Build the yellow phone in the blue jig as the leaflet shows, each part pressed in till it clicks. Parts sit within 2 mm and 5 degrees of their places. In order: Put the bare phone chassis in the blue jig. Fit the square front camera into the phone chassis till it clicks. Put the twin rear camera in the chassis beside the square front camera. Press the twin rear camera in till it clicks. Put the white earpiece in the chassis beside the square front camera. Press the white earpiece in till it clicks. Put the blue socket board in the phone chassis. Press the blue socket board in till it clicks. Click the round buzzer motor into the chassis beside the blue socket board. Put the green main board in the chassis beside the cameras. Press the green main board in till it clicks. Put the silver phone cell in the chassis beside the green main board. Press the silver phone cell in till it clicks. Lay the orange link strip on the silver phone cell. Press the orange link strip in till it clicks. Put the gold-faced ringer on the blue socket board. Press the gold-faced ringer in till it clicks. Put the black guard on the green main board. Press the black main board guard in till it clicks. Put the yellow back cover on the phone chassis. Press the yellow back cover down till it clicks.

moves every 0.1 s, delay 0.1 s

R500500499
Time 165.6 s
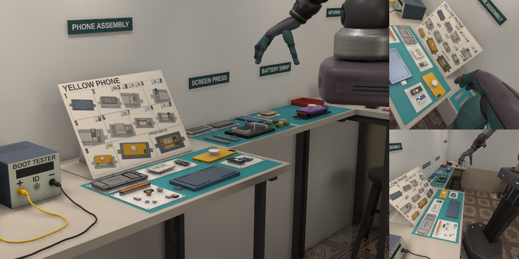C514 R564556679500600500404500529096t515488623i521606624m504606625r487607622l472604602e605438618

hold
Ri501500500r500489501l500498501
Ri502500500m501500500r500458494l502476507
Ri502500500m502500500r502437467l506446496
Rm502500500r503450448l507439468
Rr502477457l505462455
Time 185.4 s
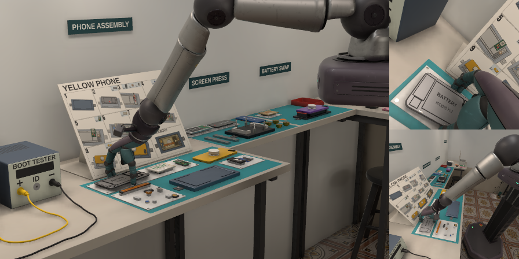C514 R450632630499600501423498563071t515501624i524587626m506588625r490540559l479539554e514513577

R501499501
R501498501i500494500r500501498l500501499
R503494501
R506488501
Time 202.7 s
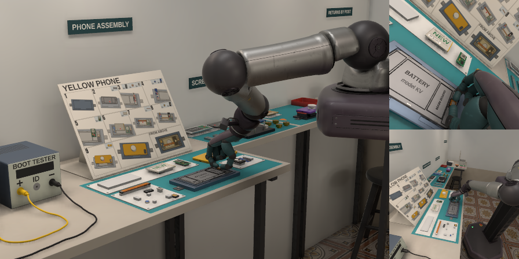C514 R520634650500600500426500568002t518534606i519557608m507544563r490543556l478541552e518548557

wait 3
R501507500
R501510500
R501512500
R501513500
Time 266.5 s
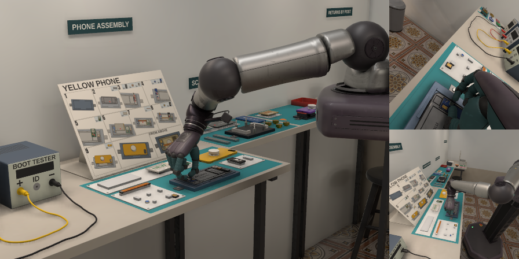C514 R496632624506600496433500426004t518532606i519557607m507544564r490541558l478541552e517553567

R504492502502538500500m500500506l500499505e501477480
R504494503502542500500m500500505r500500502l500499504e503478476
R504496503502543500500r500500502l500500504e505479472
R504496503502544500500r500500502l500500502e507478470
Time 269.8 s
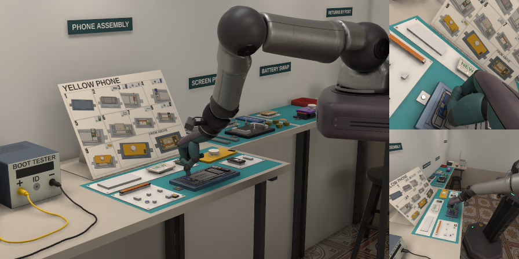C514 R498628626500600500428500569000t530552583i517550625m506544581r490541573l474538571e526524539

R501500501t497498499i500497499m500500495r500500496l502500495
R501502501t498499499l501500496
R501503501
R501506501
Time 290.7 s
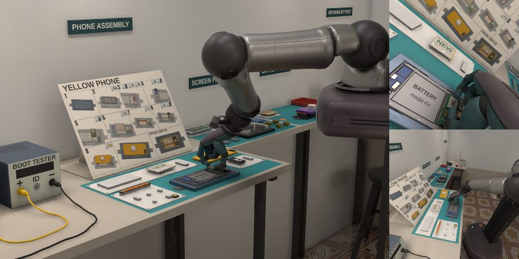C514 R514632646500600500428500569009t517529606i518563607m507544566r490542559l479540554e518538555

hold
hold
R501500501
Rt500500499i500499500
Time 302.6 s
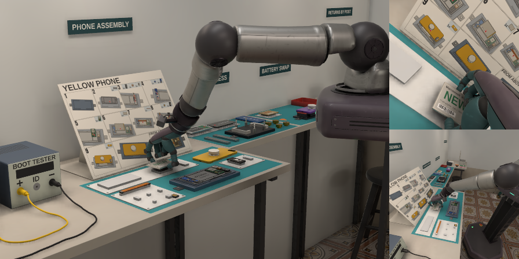C514 R477632655500600500424500565034t515513610i515580611m506545563r490541556l478542551e515533568

R543481471500502500500
R550486467500503500500
R554492465500503500500
R552498466500503500500
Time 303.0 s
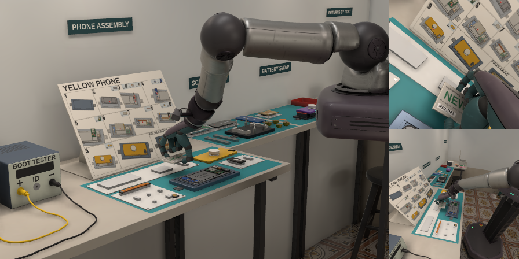C514 R490626646500600500425500566034t515513610i515580611m506545563r490543556l478542551e518528557

R548504469500503499500
R539509475
R529513482499502499500
R519513489
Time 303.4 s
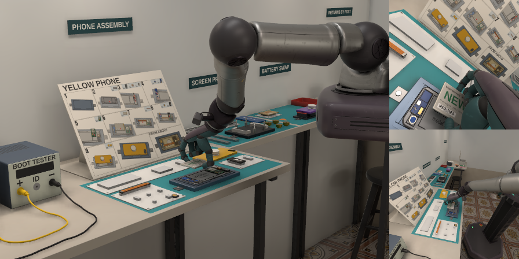C514 R504627636500600501427500568034t515513610i515580611m506545563r490543556l478542551e522530545

hold
R505505498
hold
hold
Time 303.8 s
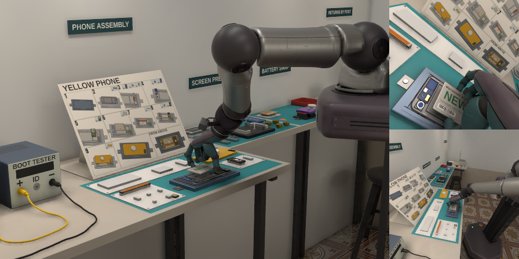C514 R507630634501600500428500569034t515513610i515580611m506545563r490543556l478542551e523533543

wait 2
R501502500
R500505499500501501500
R500508499
R500508499
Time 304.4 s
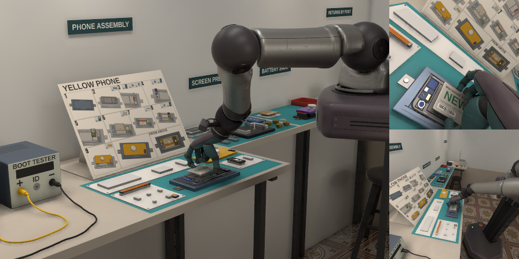C514 R507631634501600500428500569034t515513610i515580611m506545563r490543556l478542551e523534543

hold
hold
hold
Rt501504500i500496500
R501500500t500501500i500499500
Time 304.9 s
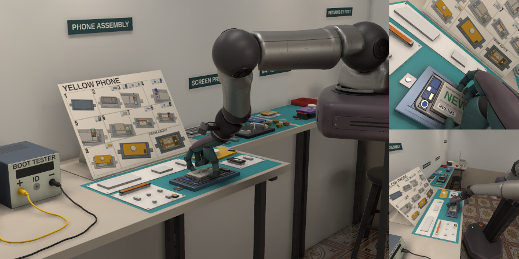C514 R507633633500600500428500570034t515513610i515580611m506545563r490543556l478542551e524536542

R501499500t500499502i500501502
R502498500t500498504i500502504
R502498501
Rt499499502
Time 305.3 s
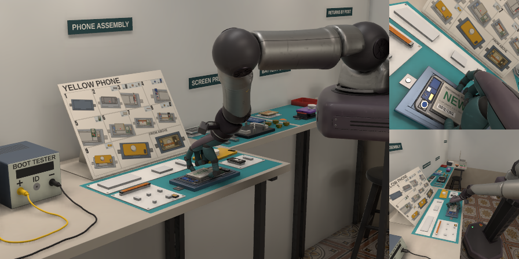C514 R507632633500600500428500570036t515512612i515581613m506545563r490543556l478542551e524535542

Rt499499501i500501501
hold
Rt500498501
hold
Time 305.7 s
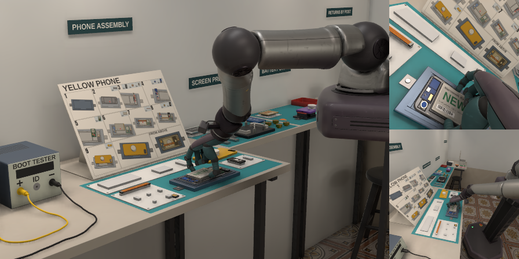C514 R507632633500600500428500570036t514512613i515582615m506545563r490543556l478542551e524535542

R502501501i500502501
R502497500
R503492501
R505487501
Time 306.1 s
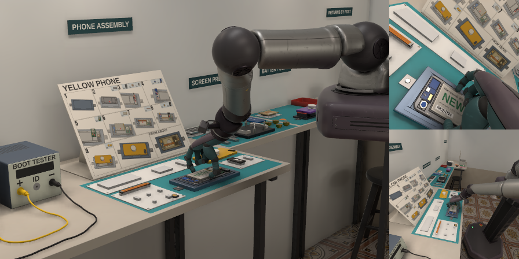C514 R507632633500600500428500570038t515511614i515583615m506545563r490543556l478542551e524534542

R507484501m500499504r500499502l500499501
R506487501m500498507r500498506l500500503
Ri500500499m500498507r500499505l500499503
Rm500500506r500499503l501498506
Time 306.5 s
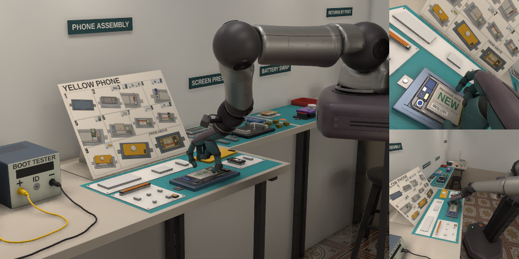C514 R508628634500600500428500570038t515510614i515583616m506543568r490541559l478541553e524531542

Rm500501505r500498504
hold
Rl500500502
Rt501500500r500500501
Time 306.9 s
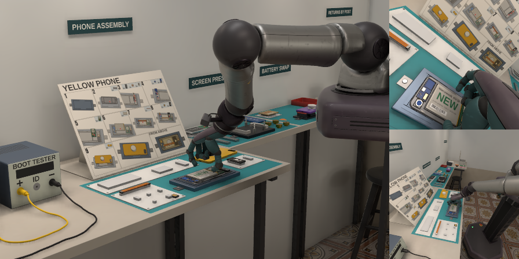C514 R508627634500600500428500570039t515510614i515583615m506544574r490539564l478539558e524531542

Rt515507502i500507501m500500505r500500502
Rt541526499i502527501m499510532r500500516l501499507
Rt553548487i505548491m497553551r497525549l497508531
Rt541564471i510548482m498597529r492577548l488543544
Rt509566462i508526487m500597494r493598518l478576523
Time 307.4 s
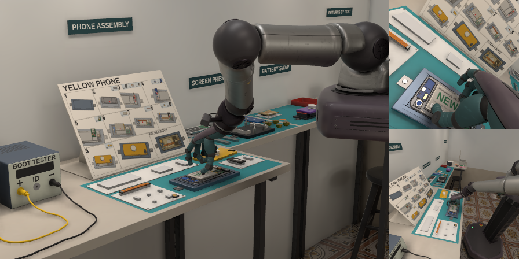C514 R508627634500600500428500570036t555533614i517612616m505555609r490540587l480538570e524531542

Rt486550469i506511491r496576487l483573495
Rt490523482i503505496m501513490l493536487
Rt492504500i498493507m500492506r500510491l500512490
Rt495486511i491463525m499455520r501482511l501497502
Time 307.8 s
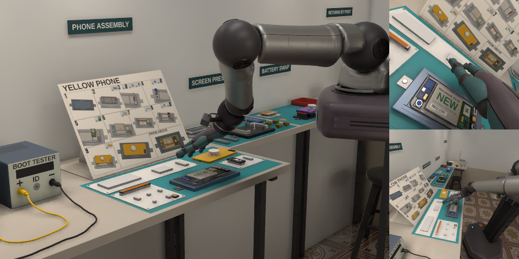C514 R508627634500600500428500570030t564601574i526641599m505650606r483639604l458617591e524531542

Rt485472515i491430528m500413502r504429514l507461513
Rt475460508i495421515m502410464r507404480l516427496
Rt467459496i499446502m502445452r506427453l517431467
Rt474470492i501476497m502483465r503471453l505462458
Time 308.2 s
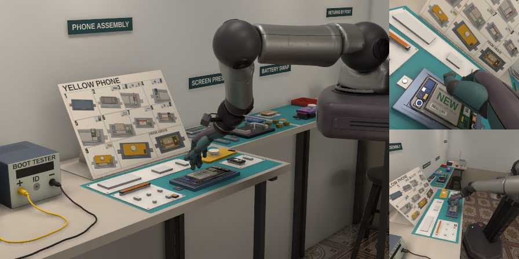C514 R508627634500600500428500570000t547575589i516576629m504561610r486569614l472577603e524531542

Rt486484496i500494498r501496478
Rt494496497i500496499m500499496r500500492l503500494
Rt499498499i500496499l501500497
R501501500t498498499
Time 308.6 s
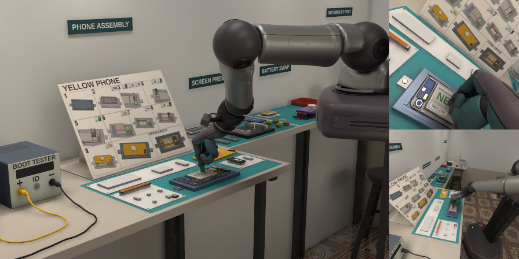C514 R508627634500600500428500570000t523546582i517551625m506544575r490540567l477538562e524531542

R500502500
R500505500t499499499
R501507501
R501511501
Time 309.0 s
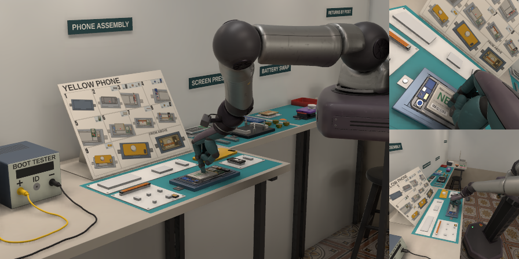C514 R508628634500600500428500570000t521544581i517548625m506544575r490540566l477538560e524531542

R502514501
R502517500
R503518499
R503519498
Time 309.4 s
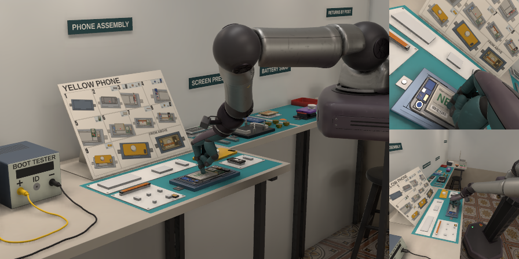C514 R507629634499600500429499570000t521544580i518544623m506544575r490540566l477538560e524533542

R504518497
hold
R504516496t500501500i499507502
R505507496i499507503
